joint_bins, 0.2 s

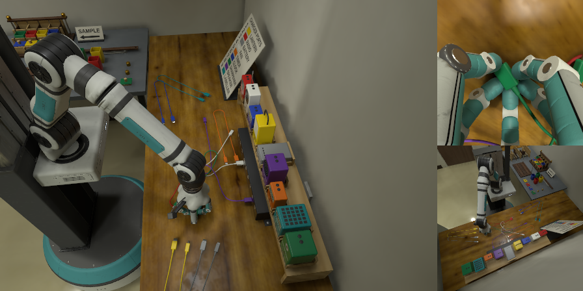R joints 31 23 108 -2 49 -113, 495 -267 15, 0 -3 -100, 11 99 -3, 23, tips 0 -28 147, 15 -5 146, 9 13 146, -9 12 146, -15 -5 146. Torso joints 471. Base. Camera 509 -710 906, 9 62 -78, 99 -13 1

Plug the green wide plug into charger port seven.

128 125 128 128 131 128 10 128 132 126 123 130 126 125 123 124 131 124 125 132 130 125 128 128 128 128
